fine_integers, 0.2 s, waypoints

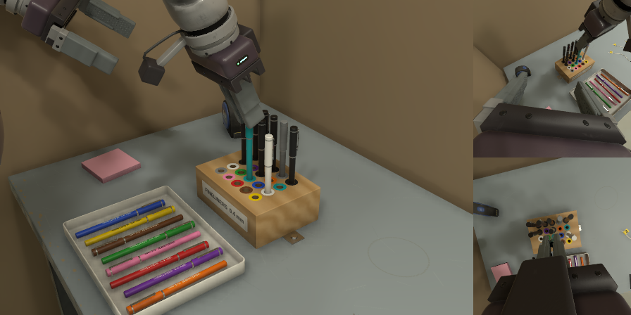R 461 -21 1014, 40 0 -92, -1 -100 0, 9. L 360 174 1085, 71 -43 -56, -63 -74 -22, 94. Camera 95 -524 1304, 49 72 -50, 82 -57 -2
46121,-2064,101448,30718,-117,6470,930,36017,17430,108473,24446,-10634,14053,9400

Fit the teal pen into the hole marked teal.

46176,-2054,104399,30723,-127,6453,30,35996,17424,108477,24448,-10643,14064,9400
